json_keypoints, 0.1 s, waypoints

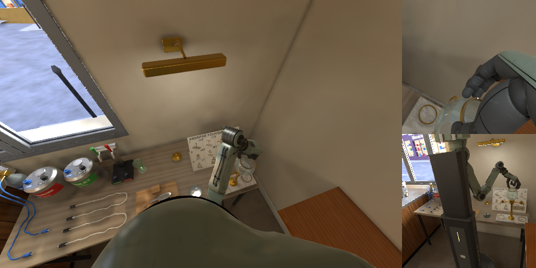R 393 -377 398, 1 -1 -100, -9 -100 1, 48, tips 22 26 148, 30 86 149, 9 98 150, -13 52 67. Base. Head -18 50. Camera 104 -25 1042, 61 -20 -77, -31 -95 0
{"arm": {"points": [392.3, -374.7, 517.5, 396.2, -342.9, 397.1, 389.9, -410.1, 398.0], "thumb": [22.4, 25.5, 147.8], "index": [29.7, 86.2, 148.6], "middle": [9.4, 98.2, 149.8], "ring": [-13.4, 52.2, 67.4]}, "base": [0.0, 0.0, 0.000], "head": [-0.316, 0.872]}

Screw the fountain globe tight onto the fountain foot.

{"arm": {"points": [390.5, -373.0, 514.0, 393.1, -346.9, 394.0, 387.9, -399.2, 394.0], "thumb": [21.9, 27.5, 147.9], "index": [29.7, 86.9, 149.0], "middle": [8.5, 94.1, 149.3], "ring": [-13.4, 52.3, 67.4]}, "base": [-0.1, 0.0, 0.000], "head": [-0.328, 0.884]}
